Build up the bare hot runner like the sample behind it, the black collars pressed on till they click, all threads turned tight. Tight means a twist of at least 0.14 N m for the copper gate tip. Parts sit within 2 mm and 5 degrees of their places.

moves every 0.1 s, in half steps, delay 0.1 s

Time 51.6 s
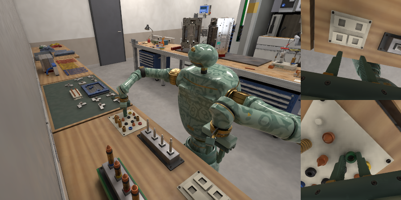C528 R448670507499600500500500600025e482603570 L558621357500600500443500582040e628585349

hold
hold
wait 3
R506480495
R514460483
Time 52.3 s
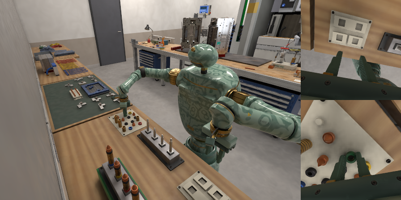C528 R448670507500600500500500600025e482603570 L558621357500600500443500582040e628585349

R532450457
R548450434
R556450422
R559452419e468474441
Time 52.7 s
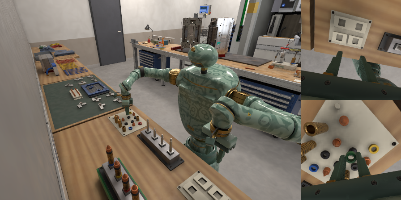C528 R455659496499600500501500600025e479601566 L558621357500600500443500582040e628585349

R560452420
R559452422
R559450422
R559450422
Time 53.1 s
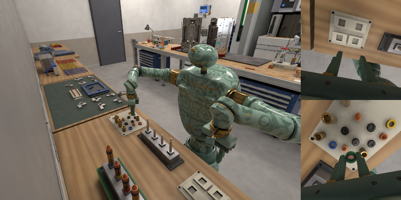C528 R468649479499600500500500600025e473595553 L558621357500600500443500582040e628585349

R558452421
R558452421
R560456420
R561460418
